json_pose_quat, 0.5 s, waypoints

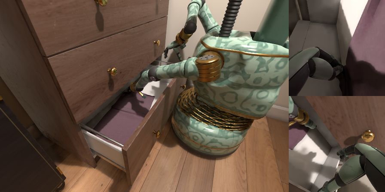R 279 -94 393, -11 -25 -96, 98 -18 -6, 81, tips 13 -10 103, 18 89 104, 3 90 105. L 550 3 126, 64 7 -77, -36 91 -21, 0, tips 18 -45 100, 19 -52 107, 5 -36 101. Camera 58 673 705, 38 -70 -61, -88 -47 0
{"right": {"position": [0.279, -0.094, 0.393], "rotation": [0.063, 0.758, 0.638, -0.123], "gripper": 0.081, "thumb": [0.013, -0.010, 0.103], "index": [0.018, 0.089, 0.104], "middle": [0.003, 0.090, 0.105]}, "left": {"position": [0.550, 0.003, 0.126], "rotation": [0.338, -0.213, 0.916, -0.039], "gripper": 0.000, "thumb": [0.018, -0.045, 0.100], "index": [0.019, -0.052, 0.107], "middle": [0.005, -0.036, 0.101]}}

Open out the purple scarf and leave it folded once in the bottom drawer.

{"left": {"position": [0.551, 0.003, 0.126], "rotation": [0.334, -0.218, 0.917, -0.027], "thumb": [0.018, -0.067, 0.085], "index": [0.015, -0.023, 0.093], "middle": [0.004, -0.032, 0.099]}}
